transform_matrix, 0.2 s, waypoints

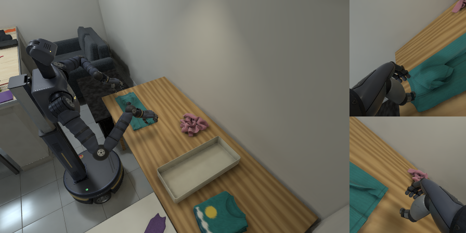R 557 -273 903, 14 1 -99, 99 8 14, 40, tips 15 19 124, 21 74 125, 4 74 125, -12 75 121, -28 77 109. L 453 199 913, 14 1 -99, -99 -9 -14, 40, tips 15 -19 124, 21 -74 125, 4 -74 125, -12 -75 122, -28 -76 109. Base. Camera 265 -1228 1896, 33 64 -69, 89 -46 0
right matrix: -0.084 0.986 0.141 0.557 0.997 0.083 0.011 -0.273 0.000 0.141 -0.990 0.903; gripper: 0.040; thumb: 0.015 0.019 0.124; index: 0.021 0.074 0.125; middle: 0.004 0.074 0.125; ring: -0.012 0.075 0.121; little: -0.028 0.077 0.109
left matrix: 0.088 -0.987 0.136 0.453 -0.996 -0.087 0.009 0.199 0.003 -0.136 -0.991 0.913; gripper: 0.040; thumb: 0.015 -0.019 0.124; index: 0.021 -0.074 0.125; middle: 0.004 -0.074 0.125; ring: -0.012 -0.075 0.122; little: -0.028 -0.076 0.109
base: 0.000 0.000 0.000

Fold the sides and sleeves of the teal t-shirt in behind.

right matrix: -0.084 0.986 0.141 0.557 0.996 0.083 0.011 -0.273 -0.001 0.142 -0.990 0.903; thumb: 0.015 0.018 0.124; ring: -0.012 0.074 0.122
left matrix: 0.088 -0.991 0.106 0.459 -0.996 -0.087 0.008 0.194 0.001 -0.106 -0.994 0.911; thumb: 0.015 -0.019 0.125; little: -0.028 -0.077 0.109
